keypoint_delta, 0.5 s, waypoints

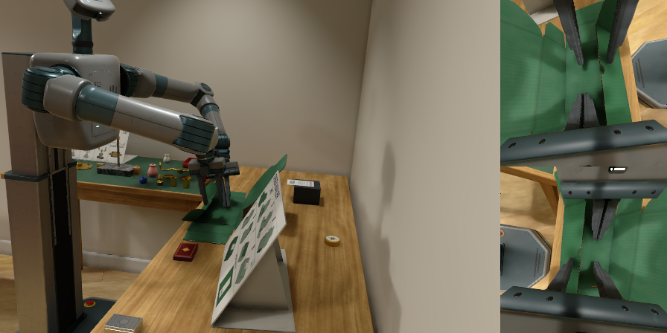R -108 551 1518, 18 98 11, 97 -16 -16, 50. L -59 591 1594, 17 85 -49, -98 21 3, 4. Base. Camera 610, 1 26 97, 100 -6 0

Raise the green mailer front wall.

R445454508502501500502499500 L499507499494503502503501502 B500501500
